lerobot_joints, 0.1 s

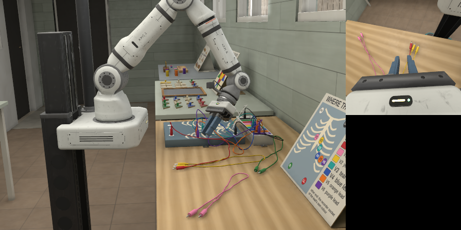R joints 4 38 114 -31 66 -9, 424 -128 930, -53 -44 -73, -52 84 -13, 21. Torso joints 542. Base. Camera 410 -1461 1312, -8 97 -23, 100 7 -3
{"j1.pos": 3.5, "j2.pos": 38.3, "j3.pos": 114.1, "j4.pos": -31.3, "j5.pos": 65.6, "j6.pos": -9.3, "grip.pos": 19, "t1.pos": 542.3, "forward.pos": 0.0, "left.pos": 0.0, "turn_left.pos": 0.0}

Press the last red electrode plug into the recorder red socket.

{"j1.pos": 9.3, "j2.pos": 46.1, "j3.pos": 108.6, "j4.pos": -23.6, "j5.pos": 71.9, "j6.pos": -9.9, "grip.pos": 19, "t1.pos": 542.2, "forward.pos": 0.0, "left.pos": 0.0, "turn_left.pos": 0.0}
